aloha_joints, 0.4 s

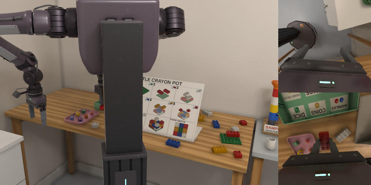R joints 68 -9 -104 38 -67 -6 -1, 521 41 78, 0 0 -100, -65 -76 0, 30. L joints 78 96 -122 127 -52 -24 -123, 232 368 133, 0 0 -100, 82 57 0, 110. Torso joints 867. Base. Camera -1033 104 663, 94 -16 -31, -17 -99 1
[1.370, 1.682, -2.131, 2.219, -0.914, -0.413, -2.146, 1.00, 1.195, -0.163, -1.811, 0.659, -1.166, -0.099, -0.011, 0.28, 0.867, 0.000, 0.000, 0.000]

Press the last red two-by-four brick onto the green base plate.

[1.370, 1.684, -2.130, 2.221, -0.914, -0.415, -2.146, 1.00, 1.182, -0.019, -1.753, 0.996, -1.208, -0.232, 0.181, 0.18, 0.867, 0.000, 0.000, 0.000]
